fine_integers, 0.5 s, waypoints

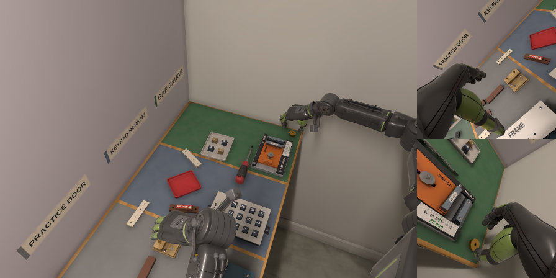R 518 -594 933, 4 -27 -96, 99 15 0, 48, tips 15 14 125, 23 78 126, 6 78 126, -10 40 66, -21 39 60. L 526 129 1101, 0 0 -100, -100 0 0, 96, tips 15 12 123, 21 -106 124, 4 -106 125, -13 -107 122, -28 -104 102. Base. Camera 279 367 1803, 40 -57 -71, -82 -58 0
51793,-59362,93319,19005,22170,-2671,4846,1513,1425,12474,2344,7773,12567,630,7768,12560,-978,3988,6611,-2107,3907,5990,52572,12873,110054,22199,-22207,-17,9600,1507,1198,12309,2109,-10565,12424,398,-10619,12530,-1253,-10690,12154,-2812,-10439,10220,0,0,0

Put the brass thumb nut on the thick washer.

51663,-61058,90405,18193,22378,-2949,4330,1513,1772,12423,2346,7517,12516,626,7679,12481,-983,3978,6603,-2124,3925,5963,52600,12889,110002,22203,-22209,-16,9600,1507,1197,12310,2109,-10564,12424,398,-10618,12530,-1253,-10689,12154,-2812,-10439,10221,1,2,-2
